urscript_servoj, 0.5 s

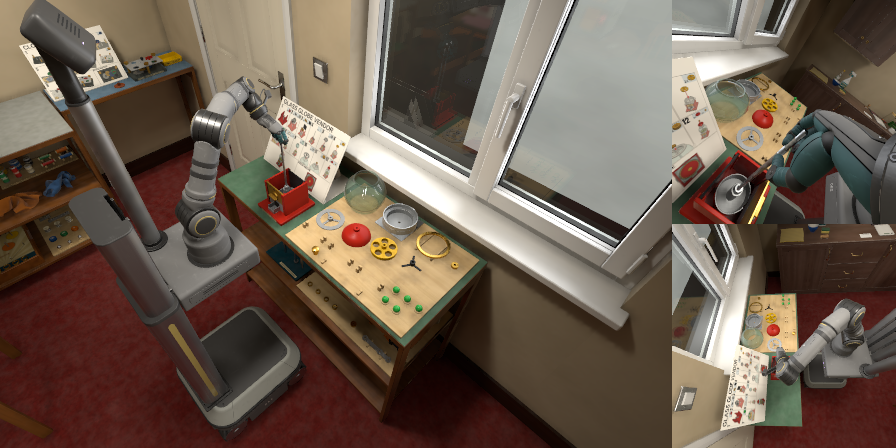R joints 5 21 47 91 -49 95 141, 457 116 1113, 22 -1 -98, 0 -100 1, 8, tips 15 25 90, 15 54 91, 6 36 60. Torso joints 586. Base. Camera -182 -845 1920, 47 49 -74, 73 -69 0
servoj([0.0868, 0.3600, 0.8124, 1.5946, -0.8611, 1.6507, 2.4683])
rq_move(230)
set_thumb([0.015, 0.025, 0.090])
set_index([0.015, 0.054, 0.091])
set_middle([0.006, 0.036, 0.060])
set_torso([0.586])
set_base([0.000, 0.000, 0.0000])

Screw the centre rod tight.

servoj([0.3403, -0.1327, 0.7372, 2.0259, -0.5255, 0.7689, 1.4057])
rq_move(229)
set_thumb([0.015, 0.024, 0.090])
set_index([0.014, 0.055, 0.091])
set_middle([0.005, 0.036, 0.062])
